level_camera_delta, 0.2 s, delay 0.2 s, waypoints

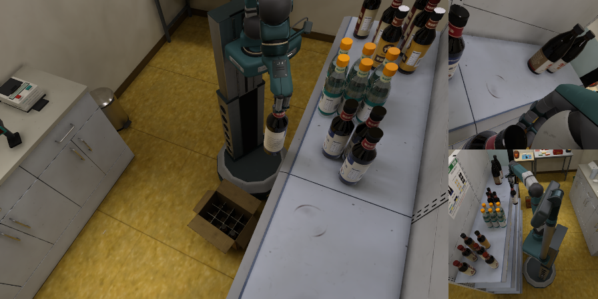R 88 585 507, -4 99 15, 8 15 -99, 21, tips 14 27 124, 21 67 126, 4 59 123. Base. Camera 2104, -8 85 53, 100 10 0

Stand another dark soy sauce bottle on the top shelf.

R565499472500493499486t505527491i499473489m500496498 B500500500
